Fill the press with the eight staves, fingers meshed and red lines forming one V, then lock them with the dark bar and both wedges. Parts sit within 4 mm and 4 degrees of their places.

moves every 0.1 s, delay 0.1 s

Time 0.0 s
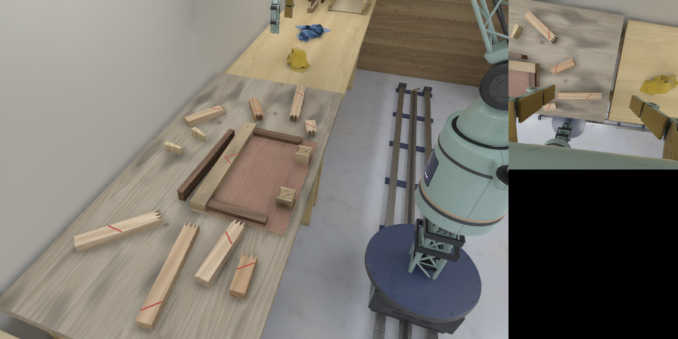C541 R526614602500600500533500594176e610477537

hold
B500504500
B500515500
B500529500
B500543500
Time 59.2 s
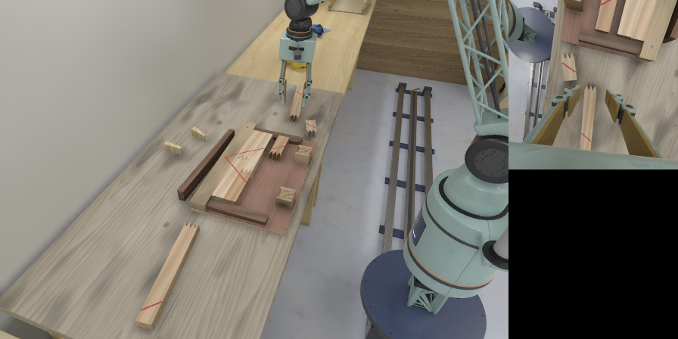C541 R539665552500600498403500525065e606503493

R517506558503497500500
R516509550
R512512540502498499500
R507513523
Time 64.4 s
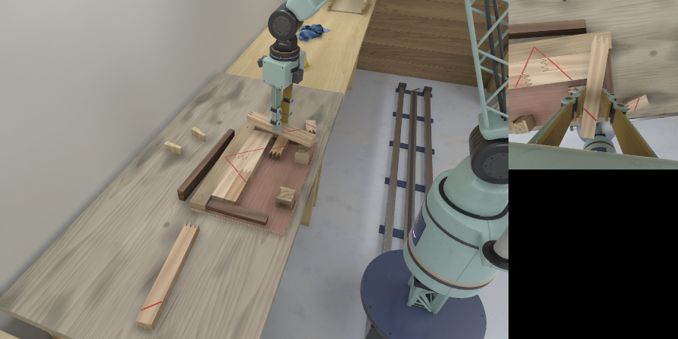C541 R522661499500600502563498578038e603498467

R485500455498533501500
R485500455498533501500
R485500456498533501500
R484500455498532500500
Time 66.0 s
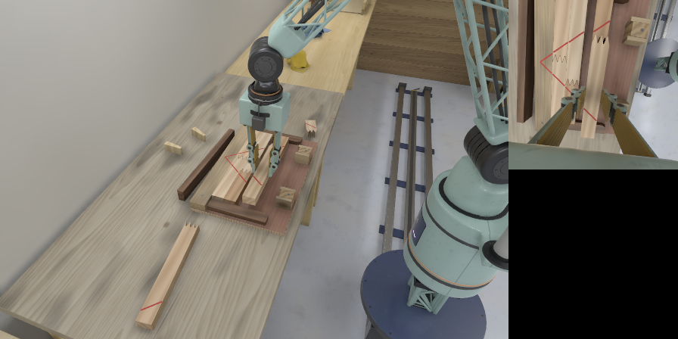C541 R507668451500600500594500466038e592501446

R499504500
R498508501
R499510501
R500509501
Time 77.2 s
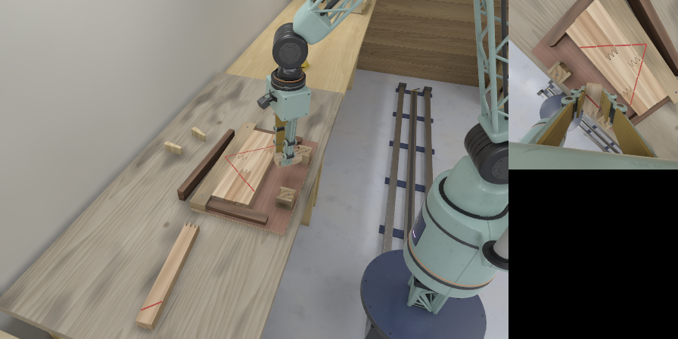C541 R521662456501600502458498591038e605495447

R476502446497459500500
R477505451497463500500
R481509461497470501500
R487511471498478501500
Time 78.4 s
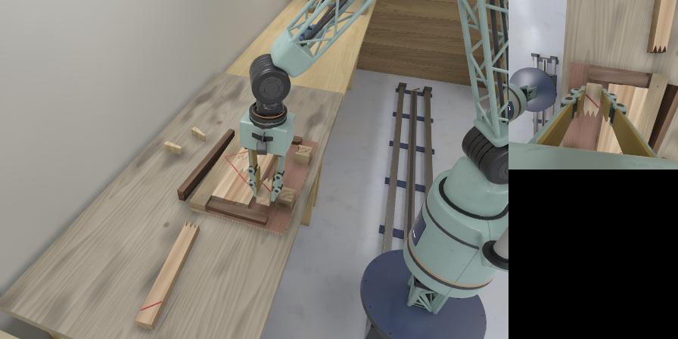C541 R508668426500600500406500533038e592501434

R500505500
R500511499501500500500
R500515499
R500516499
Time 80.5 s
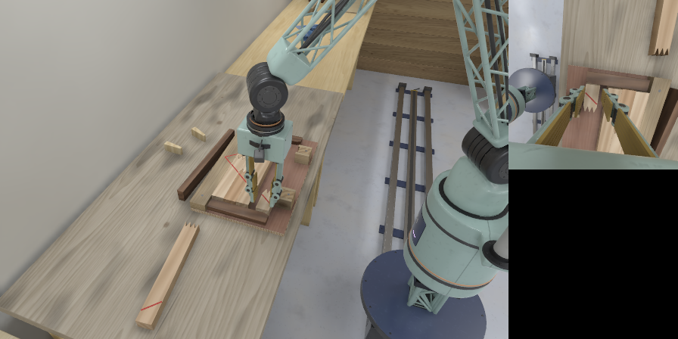C541 R506670423500600501406500534046e590502432

R454493461500498499500
R450498458500498500500
R449501457499497501500
R448503457499497501500
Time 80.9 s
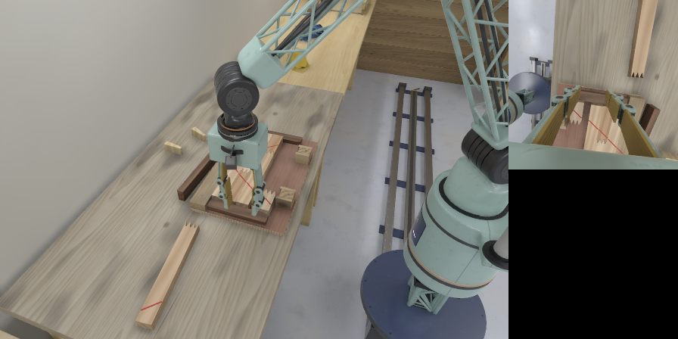C541 R489665409501600501405501531065e580509424

R449503457499497502500
R449503456
R450504457498498502500
R450507458498497502500
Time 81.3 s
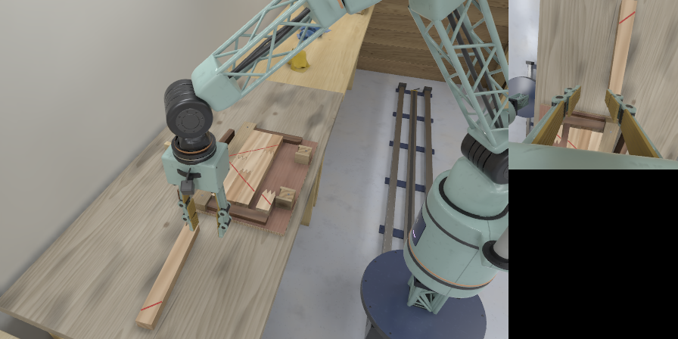C541 R468665390502600502404501528065e566521414

R456511463
R465513470499498502500
R479514482
R490514492
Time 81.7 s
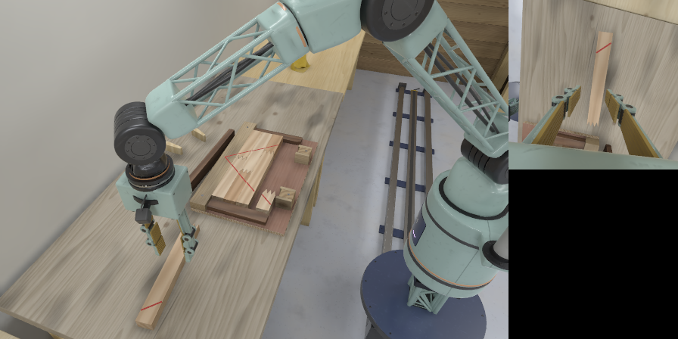C541 R451668375502600501403502524065e552537405

R497509498498500503500
hold
hold
hold
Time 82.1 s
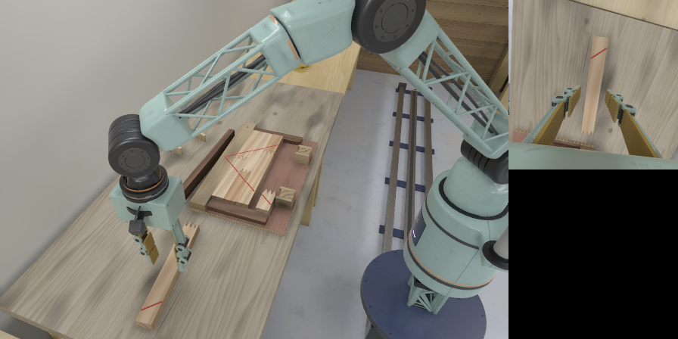C541 R448672373501600500403500524065e550539404

hold
hold
R500504500
R500509500
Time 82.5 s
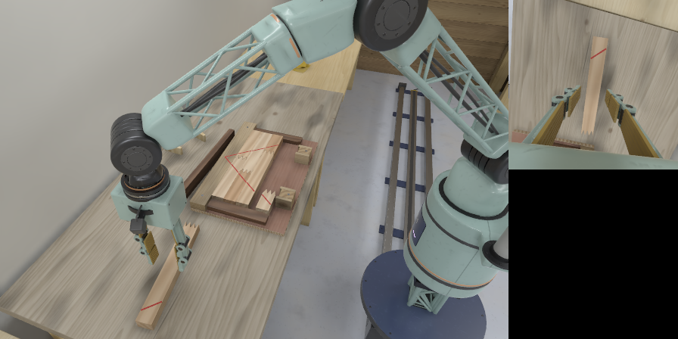C541 R448672373500600500403500524065e551539404

R500516500
R500519500
R500517500
R499511500
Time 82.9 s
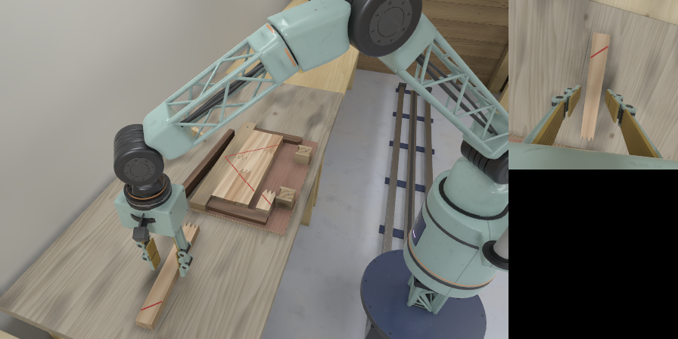C541 R448679373500600500403500524065e549541404

R500505500
hold
hold
R500499500500500500460
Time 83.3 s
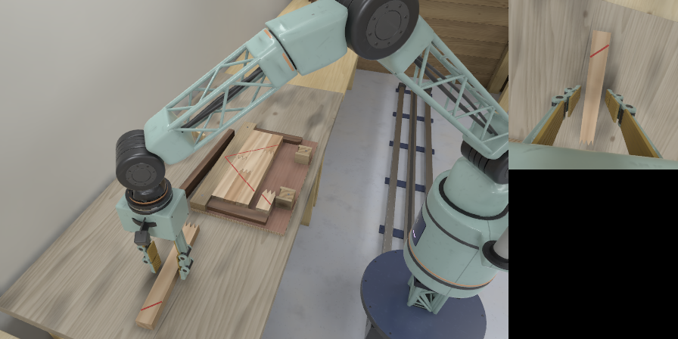C541 R448681373500600500403500524065e548542403

R500500500500500500460
R500501500500500500460
R500501500500500500460
R500500500500500500460
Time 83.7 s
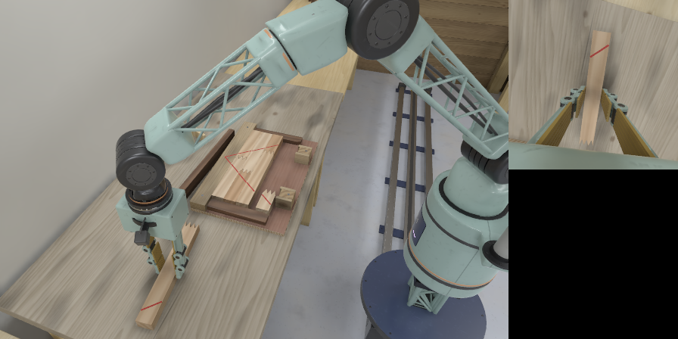C541 R448681373500600500403500524039e548542403

hold
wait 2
R500493500
R500484500
R502470502500502500500
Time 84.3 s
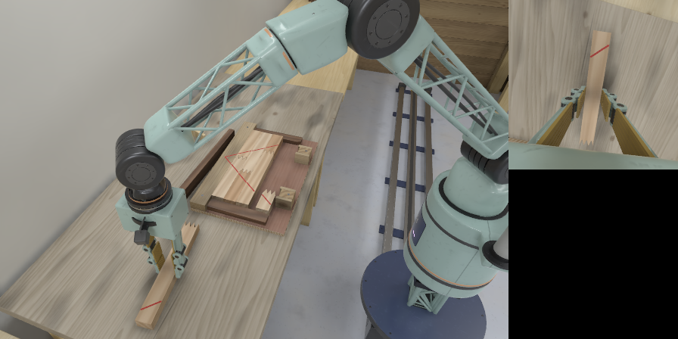C541 R448680373500600500403500524038e548542404

R505462506500506500500
R514461517500516500500
R522469529500527499500
R531481539500536499500
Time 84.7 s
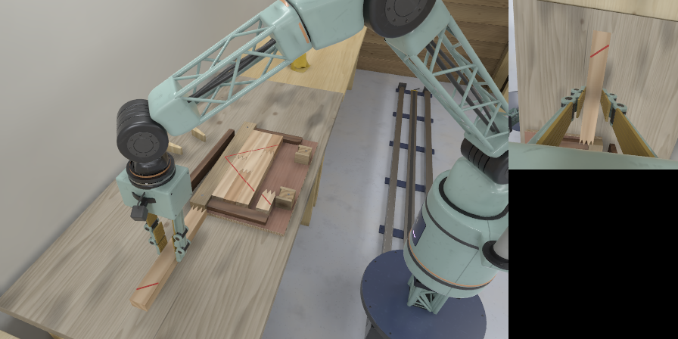C541 R452665377499600500408499540038e555534406

R535491544500540499500
R537497546500542499500
R536498545501542498500
R536499545501542497500
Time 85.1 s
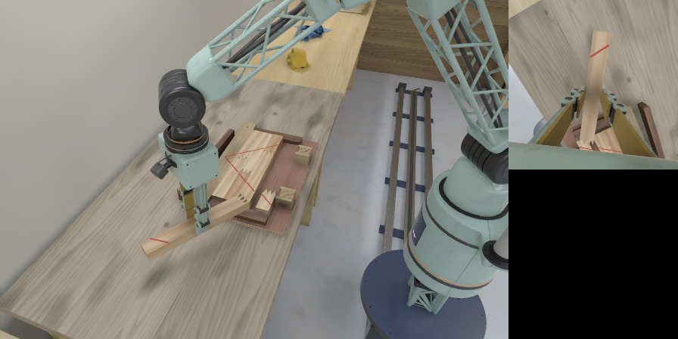C541 R466662396498600499447500584038e567520417

R536499546501542497500
R536499546501542498500
R536499546501542498500
R536499545501542498500
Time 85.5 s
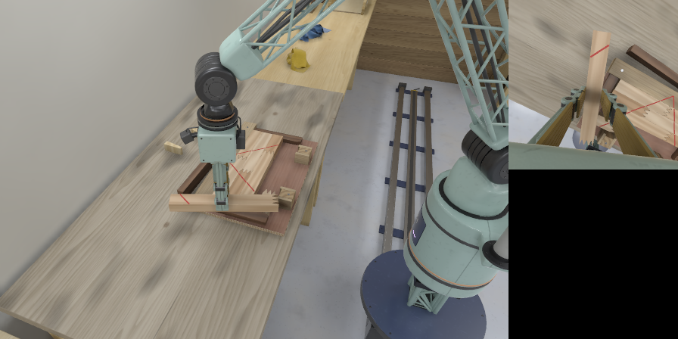C541 R481662415498600499506501600038e577511428

R537499546501543498500
R536500546501542498500
R537500546501542498500
R536499546501542498500
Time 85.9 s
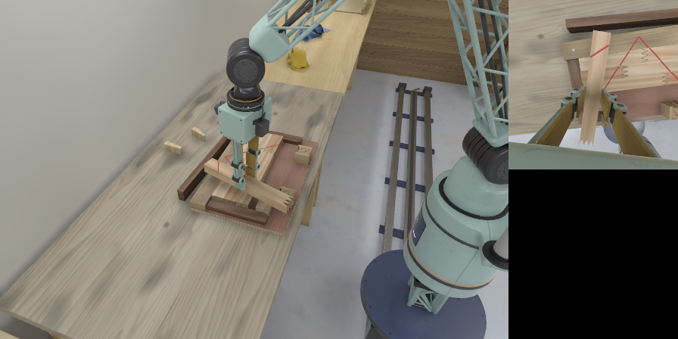C541 R496662435499600499564502577038e587503437

R536499546502542498500
R536499546502542498500
R536500546501542498500
R534501544501541499500
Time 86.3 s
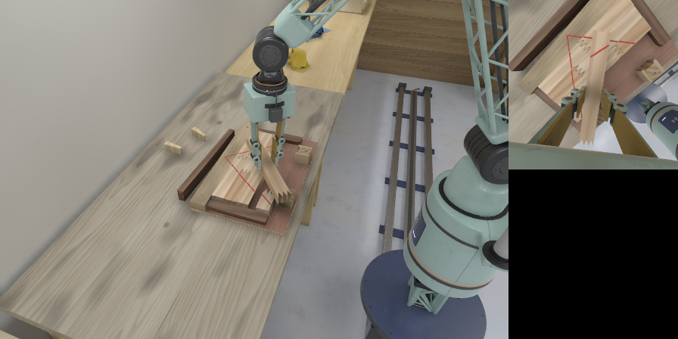C541 R511662454499600499597501524038e597498446

R532503541501538498500
R526506533502531498500
R519510525502523498500
R510511513502512498500
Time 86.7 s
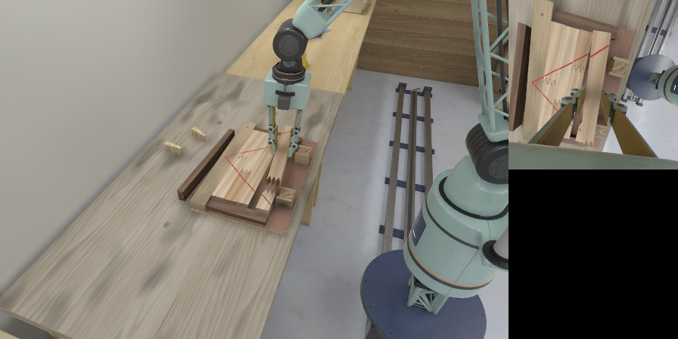C541 R523664470499600498596501473038e605495454

R503511505502504499500
R499507501
R499503500
hold
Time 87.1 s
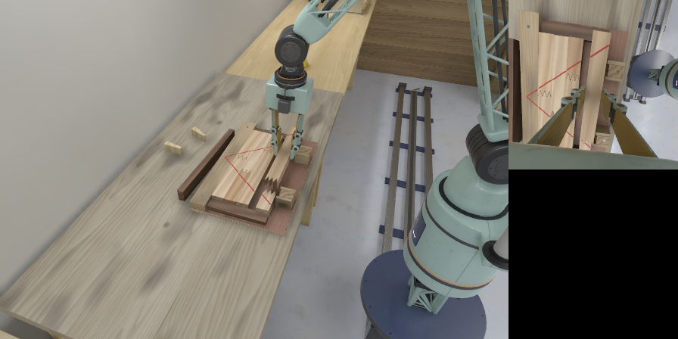C541 R525668473500600500594500466038e603496455

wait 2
R500504500
R500508499
R499511499
R500509498
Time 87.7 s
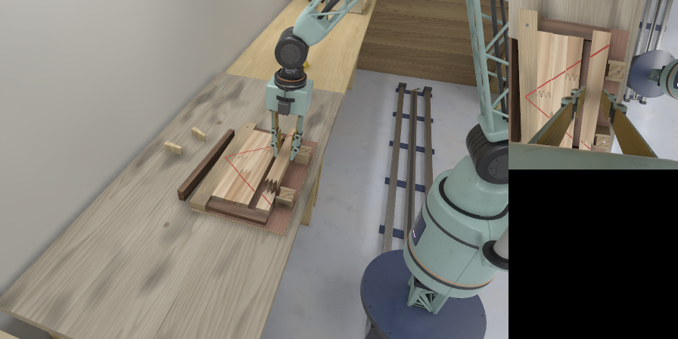C541 R525670473500600500594500467038e601497456

R499507497
R499503496
R498501497
R499500497
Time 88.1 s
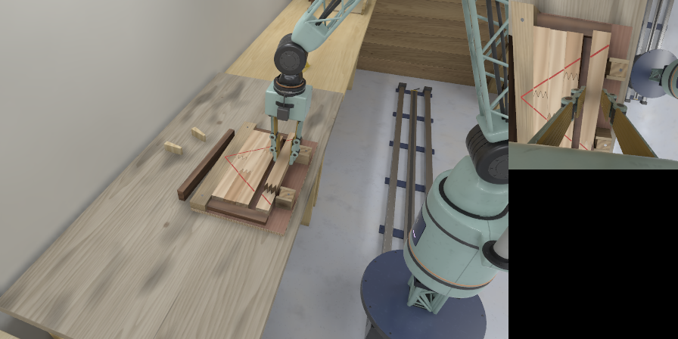C541 R524673471500600500594500467038e599498455

R499501498
R500503499
R500507501
R501509501
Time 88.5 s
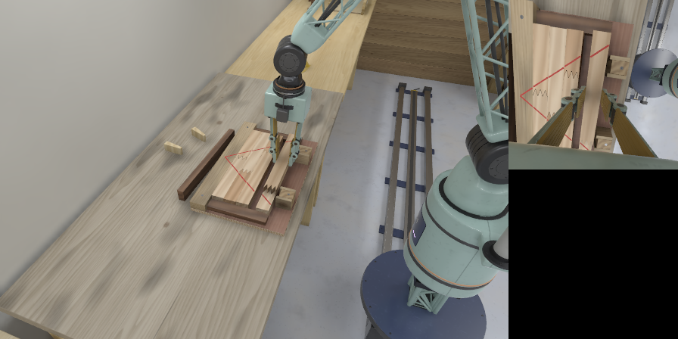C541 R524674471500600500594500467038e598498455

R500509500
R500507500
R500505500
R500503500500500500510
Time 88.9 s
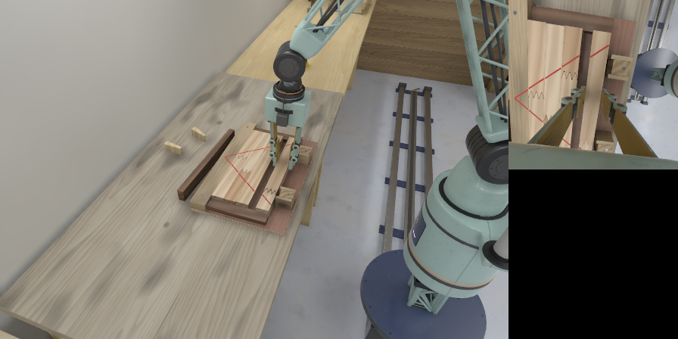C541 R524678471500600500594500467038e595500456

R500501500500500500506
hold
hold
hold
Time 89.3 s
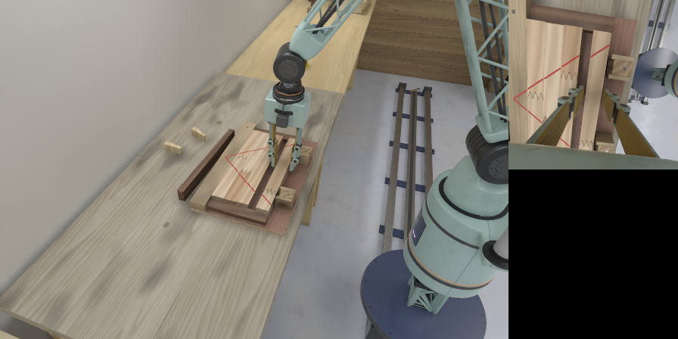C541 R524678471500600500594500467048e595500456

hold
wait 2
R500494500
R500486500
R500479498500497500500
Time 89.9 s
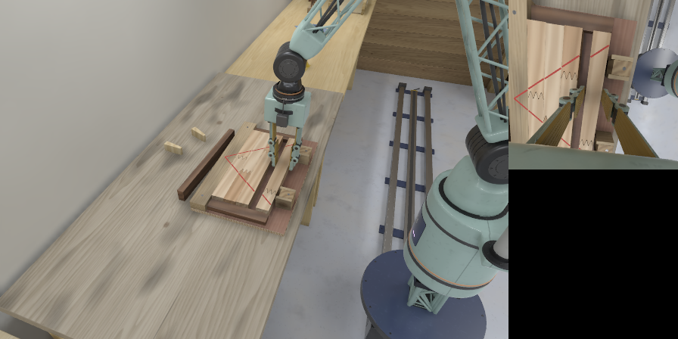C541 R524677471500600500594500467044e595500456

R500477495500491500540
R501482487500478500540
R501488481500466500540
R502496475500458499540
